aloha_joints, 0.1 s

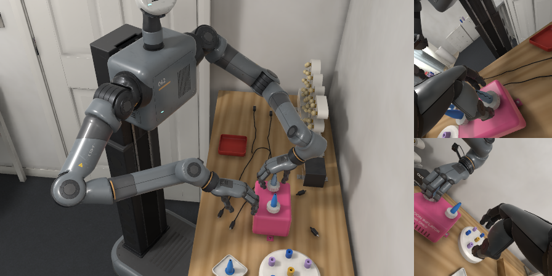R joints 6 66 -43 136 3 -43 50, 484 -137 222, 33 7 -94, 81 49 32, 55, tips 17 11 124, 27 82 125, 6 83 125, -16 83 121. L joints 45 33 -45 87 92 -102 -94, 489 89 151, -1 0 -100, 84 54 -1, 55, tips 17 -12 124, 27 -83 125, 6 -84 125, -16 -83 121. Torso joints 771. Base. Camera 890 -936 1284, -42 63 -66, 83 56 0
[0.781, 0.581, -0.786, 1.516, 1.606, -1.773, -1.645, 0.58, 0.017, -0.012, 0.124, 0.027, -0.083, 0.125, 0.006, -0.084, 0.125, -0.016, -0.083, 0.121, 0.104, 1.155, -0.751, 2.366, 0.056, -0.749, 0.867, 0.57, 0.017, 0.011, 0.124, 0.027, 0.082, 0.125, 0.006, 0.083, 0.125, -0.016, 0.083, 0.121, 0.771, 0.000, 0.000, 0.000]

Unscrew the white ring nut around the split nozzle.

[0.843, 0.551, -0.884, 1.433, 1.615, -1.800, -1.813, 0.47, 0.017, -0.023, 0.123, 0.026, -0.075, 0.125, 0.006, -0.078, 0.125, -0.016, -0.083, 0.121, 0.104, 1.157, -0.749, 2.368, 0.059, -0.749, 0.867, 0.57, 0.017, 0.011, 0.124, 0.027, 0.082, 0.125, 0.006, 0.082, 0.125, -0.016, 0.083, 0.121, 0.770, 0.000, 0.000, 0.000]
